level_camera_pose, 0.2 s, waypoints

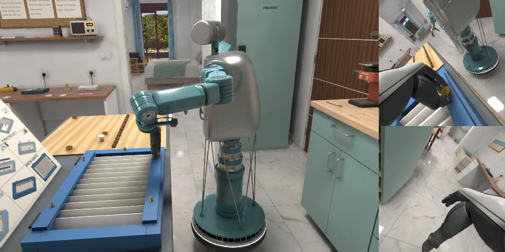R 19 545 1855, 8 100 -1, -99 8 14, 96, tips 15 -12 123, 21 106 124, 4 106 125. L -125 392 848, 0 100 1, 5 1 -100, 20, tips 14 -28 124, 22 -66 126, 3 -61 126. Base. Camera 1340, -1 33 94, 100 2 0
R505636714508600499401508514096t500500500i500500500m500500500 L469598462500600501505501400020t500500500i500500500m500500500 B500500500

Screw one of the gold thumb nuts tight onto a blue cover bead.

R505636714507600499401507514096 L469598462500600500558500419034t500506500i500494499m500489499 B500501500
